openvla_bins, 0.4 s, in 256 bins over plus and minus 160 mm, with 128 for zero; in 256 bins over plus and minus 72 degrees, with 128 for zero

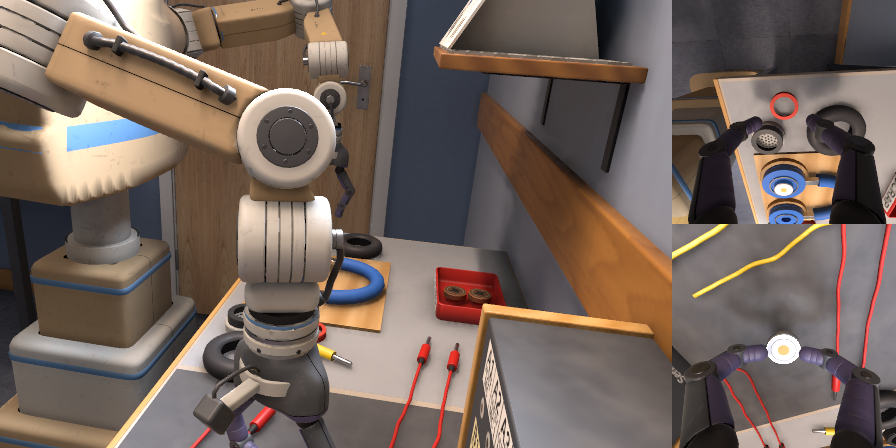R -53 232 479, -6 94 34, -81 -24 53, 32, tips 0 -25 130, 0 24 131. L -27 -32 1141, -7 94 34, 98 12 -13, 51, tips 0 34 146, 0 -34 147. Base. Camera 419, 6 -94 -34

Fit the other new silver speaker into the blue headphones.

124 91 182 128 119 125 35 128 128 128 128 128 128 128 128 128 128 128 128 104 128 128 128 128 128 128 128 128 128
